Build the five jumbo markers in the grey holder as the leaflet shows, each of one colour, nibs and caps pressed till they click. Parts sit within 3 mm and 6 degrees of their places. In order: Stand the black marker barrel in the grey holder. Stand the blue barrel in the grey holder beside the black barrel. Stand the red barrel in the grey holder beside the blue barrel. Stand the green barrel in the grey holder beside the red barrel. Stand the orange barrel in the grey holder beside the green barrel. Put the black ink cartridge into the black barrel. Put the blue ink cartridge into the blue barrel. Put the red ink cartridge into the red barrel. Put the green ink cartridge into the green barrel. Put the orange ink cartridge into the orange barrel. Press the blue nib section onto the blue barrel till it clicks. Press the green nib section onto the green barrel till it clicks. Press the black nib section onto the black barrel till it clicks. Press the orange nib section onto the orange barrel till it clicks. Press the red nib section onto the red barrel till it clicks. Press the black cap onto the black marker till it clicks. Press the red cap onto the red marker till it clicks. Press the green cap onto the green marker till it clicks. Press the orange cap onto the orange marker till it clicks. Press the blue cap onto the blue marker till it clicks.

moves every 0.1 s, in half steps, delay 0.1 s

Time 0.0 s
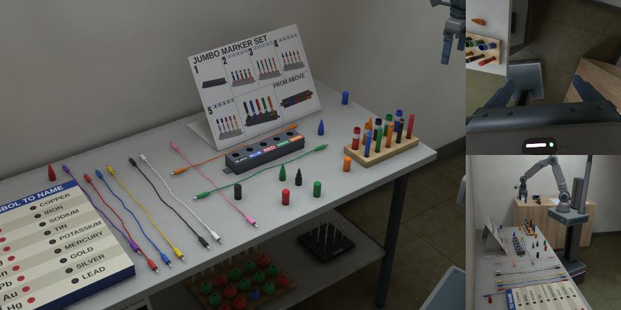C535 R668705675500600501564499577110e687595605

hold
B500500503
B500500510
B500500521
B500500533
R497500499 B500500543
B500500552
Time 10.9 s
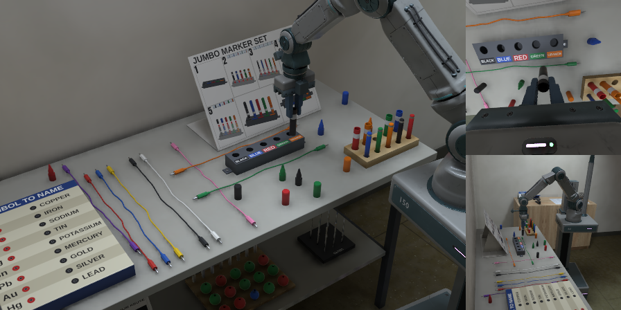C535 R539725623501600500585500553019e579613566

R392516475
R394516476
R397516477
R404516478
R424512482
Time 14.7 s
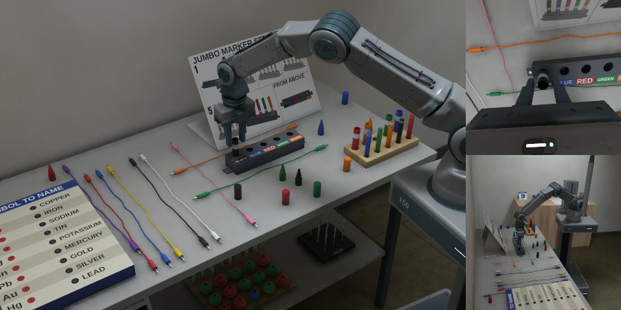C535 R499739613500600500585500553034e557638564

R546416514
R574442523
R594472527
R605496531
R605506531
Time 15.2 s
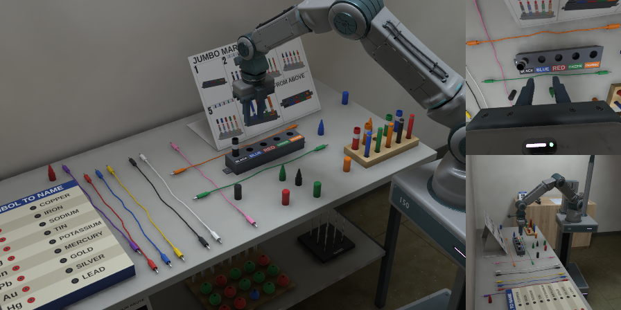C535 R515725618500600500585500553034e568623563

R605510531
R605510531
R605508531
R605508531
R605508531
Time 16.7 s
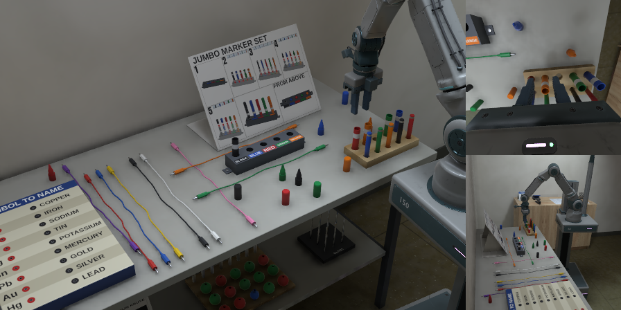C535 R596732640500600500585500553034e602608581

R604510534
R601508533
R595508529
R574506523
R551506516
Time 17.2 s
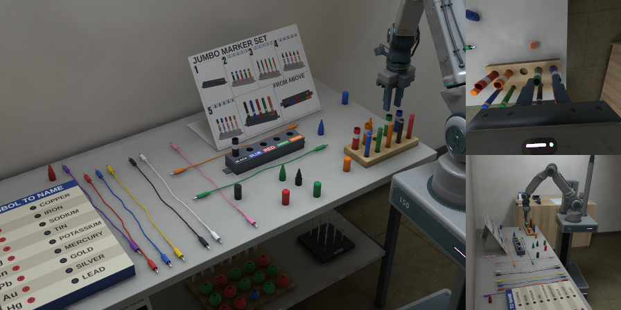C535 R623734648500600499585500553034e616610589

R526502508
hold
hold
hold
R500500500
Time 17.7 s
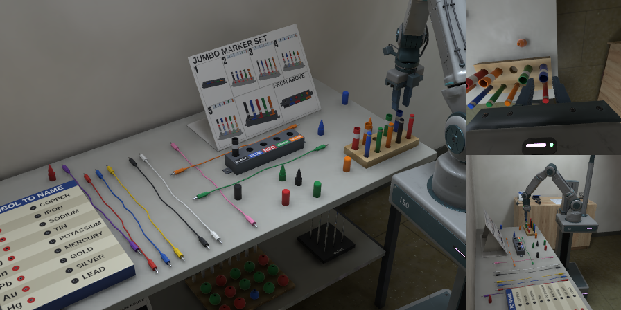C535 R626735649501600500585500553034e617611590

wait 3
R500524500
R502546499500498500500
R502550499
R500534500
R499516498
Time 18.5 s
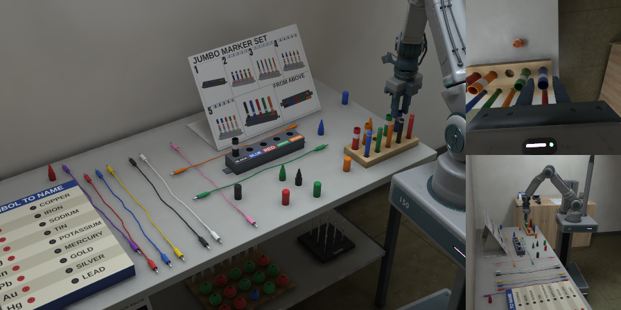C535 R626742649501600499584500554034e617614594

hold
R500500500
R500500500501500502466
hold
R500500500500500500500
hold
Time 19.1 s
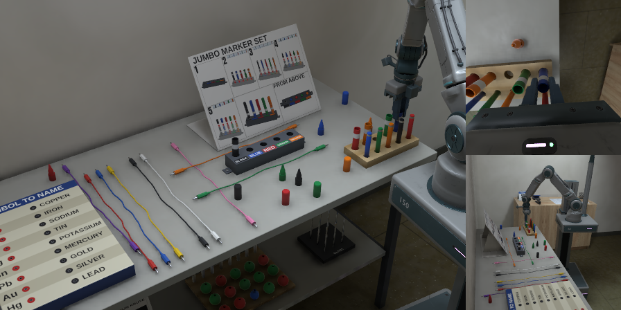C535 R626744649500600500584500554019e618615596

hold
hold
R502472499
R500440500
R500410500
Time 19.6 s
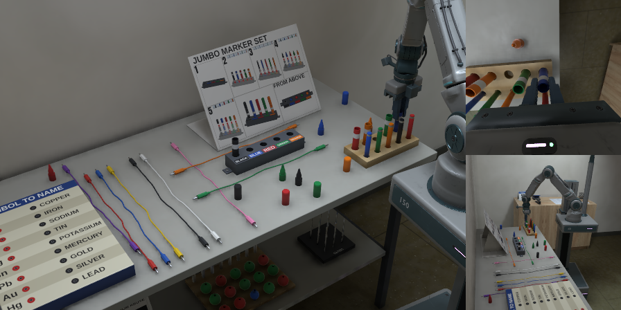C535 R626742649500600500584500554019e617615595

R495400498
R475404494
R449418486
R422450479
R404480474
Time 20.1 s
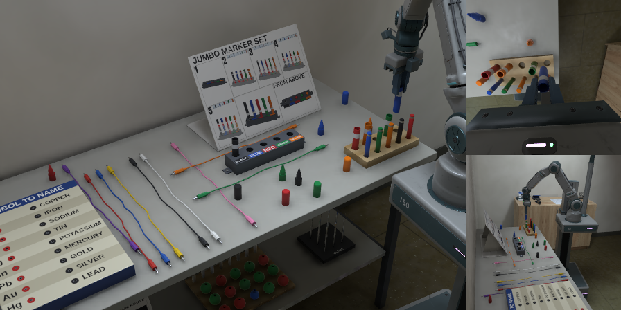C535 R621719648500600500584500554019e617604581

R396504471
R394512470
R394514472
R394514472
R394514472
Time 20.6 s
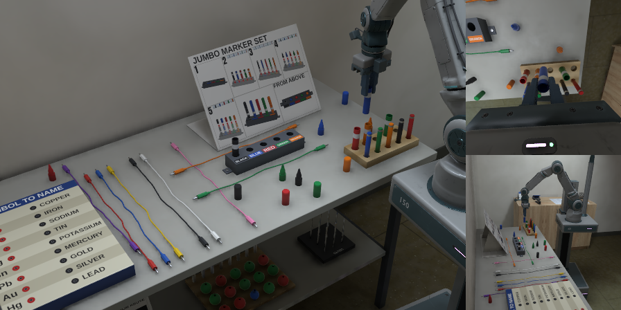C535 R596719641501600500584500554019e606603575

R394514472
R394514472
R394514472
R394514472
R394514472500502500500
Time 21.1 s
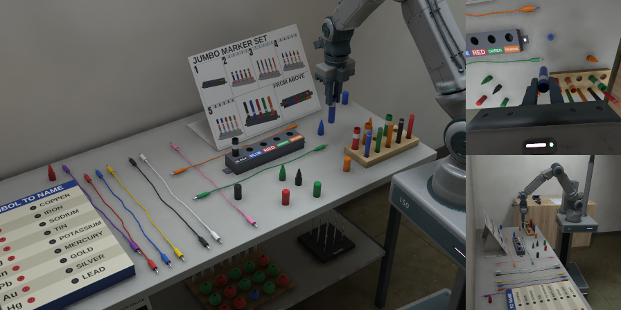C535 R569722635500600500584500554019e594607572

R394514472
R394514472
R394514472
R394514472
R394514472
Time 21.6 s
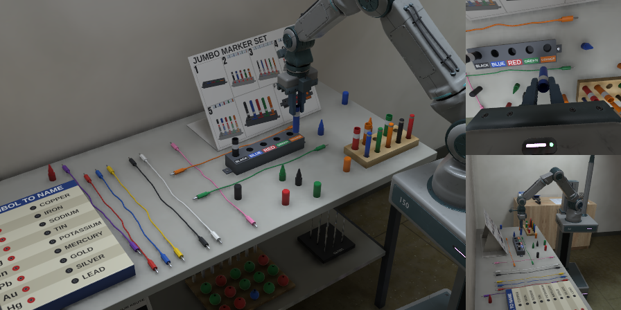C535 R541726628501600500585500553019e580614569

R396514471
R397514473
R405514476
R429518480
R457520487
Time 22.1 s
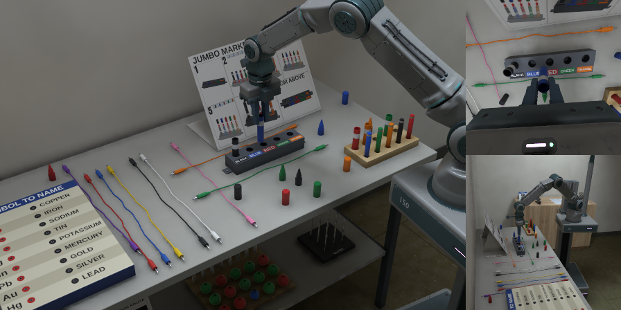C535 R515729622501600500585500553019e567626567

R480514496
hold
hold
hold
R502508499
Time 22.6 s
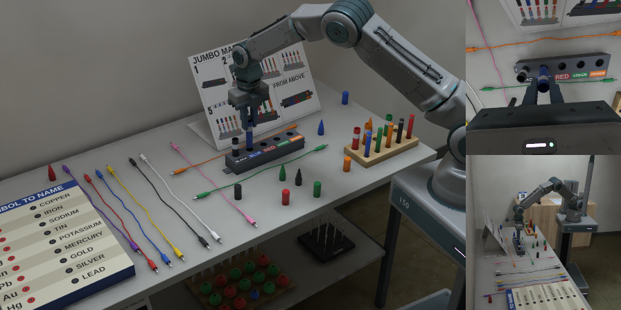C535 R509732620500600500585500553019e564630567

R503516501
R501520502
R501520502
R500524500
R500528500
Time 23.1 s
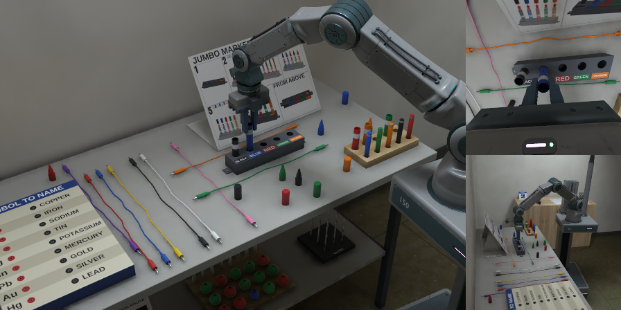C535 R509736620500600500585500553019e563631567

R500530500
R500528500
R502522499
R500514500
hold
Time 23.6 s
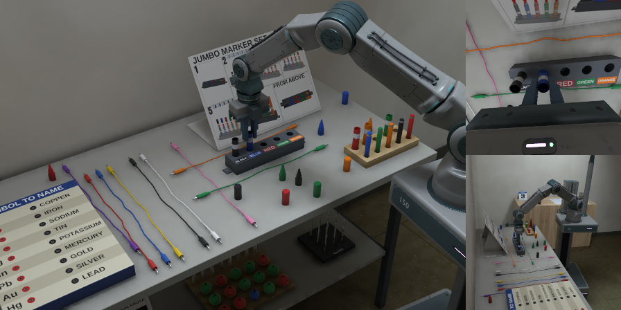C535 R509743620500600500584500553019e562635569

hold
hold
R500502500500500500515
hold
hold
hold
